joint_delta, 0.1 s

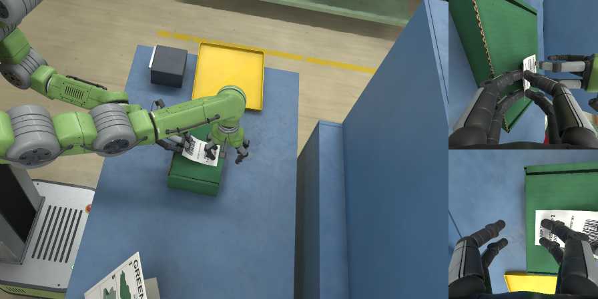R joints -30 62 -3 33 144 105 0, 643 110 922, 10 0 -99, -99 5 -10, 59, tips 18 -37 146, 18 38 147, -18 37 147, -18 -37 146. L joints -20 -37 38 102 143 61 -1, 519 118 924, 82 0 -57, 56 -15 81, 0, tips 19 6 145, 18 -6 146, -18 -2 145, -18 10 144. Torso joints 747. Base. Camera 555 -567 2064, 6 52 -85, 99 11 13

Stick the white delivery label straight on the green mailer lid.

R499506488489512475514501t500500500i500500500m500501499r500500500 L500500500500501499500500t500491496i500511495m500507497r500491496 B500500500
